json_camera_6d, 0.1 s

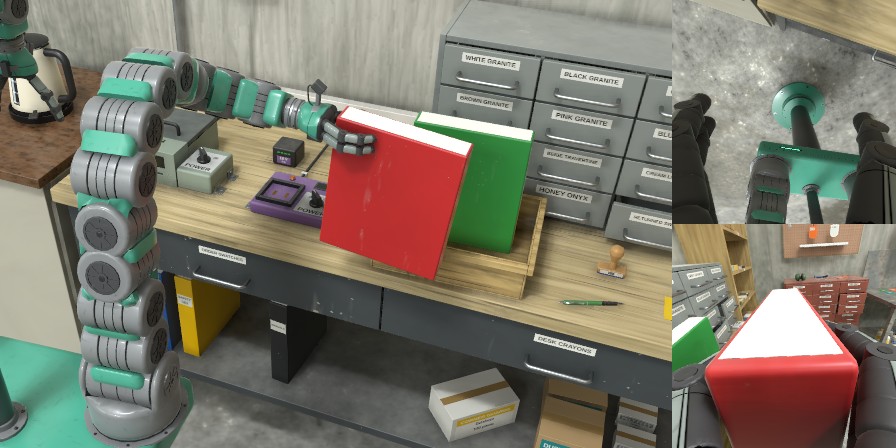R 71 -170 1422, 93 28 -24, -36 54 -76, 50, tips 0 -33 145, 12 34 147, -12 34 146. L -675 -243 1630, -3 81 59, 99 10 -9, 126, tips 0 75 145, 12 -74 147, -12 -74 147. Camera 1648, 2 -81 -58
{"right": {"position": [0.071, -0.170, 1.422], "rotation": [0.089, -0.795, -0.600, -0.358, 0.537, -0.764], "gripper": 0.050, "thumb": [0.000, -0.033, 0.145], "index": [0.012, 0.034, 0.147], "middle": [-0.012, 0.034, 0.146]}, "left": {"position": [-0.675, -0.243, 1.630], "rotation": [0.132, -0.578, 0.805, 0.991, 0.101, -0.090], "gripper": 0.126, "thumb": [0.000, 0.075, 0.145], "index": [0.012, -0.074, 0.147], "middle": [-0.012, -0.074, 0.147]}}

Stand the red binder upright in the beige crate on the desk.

{"right": {"position": [0.111, -0.209, 1.418], "rotation": [0.070, -0.799, -0.597, -0.352, 0.540, -0.765], "gripper": 0.035, "thumb": [0.000, -0.001, 0.133], "index": [0.012, 0.007, 0.139], "middle": [-0.012, 0.007, 0.139]}, "left": {"position": [-0.675, -0.243, 1.630], "rotation": [0.132, -0.577, 0.806, 0.991, 0.101, -0.089], "gripper": 0.126, "thumb": [0.000, 0.075, 0.145], "index": [0.012, -0.074, 0.147], "middle": [-0.012, -0.074, 0.147]}}
